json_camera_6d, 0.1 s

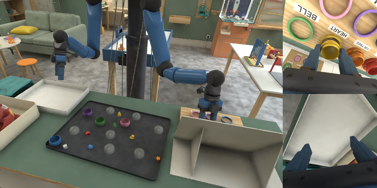R -486 -108 1026, -16 95 28, 55 32 -77, 94. L 315 138 838, -2 92 40, 99 -3 12, 45. Base. Camera 625, 4 -84 -55
{"right": {"position": [-0.486, -0.108, 1.026], "rotation": [0.821, -0.024, 0.570, 0.547, 0.320, -0.773], "gripper": 0.094}, "left": {"position": [0.315, 0.138, 0.838], "rotation": [-0.120, -0.398, 0.909, 0.993, -0.030, 0.118], "gripper": 0.045}, "base": [0.000, 0.000, 0.000]}

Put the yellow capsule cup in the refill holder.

{"right": {"position": [-0.486, -0.108, 1.026], "rotation": [0.821, -0.024, 0.570, 0.547, 0.320, -0.773], "gripper": 0.094}, "left": {"position": [0.314, 0.146, 0.843], "rotation": [-0.121, -0.391, 0.912, 0.993, -0.029, 0.119], "gripper": 0.057}, "base": [0.000, 0.000, 0.000]}
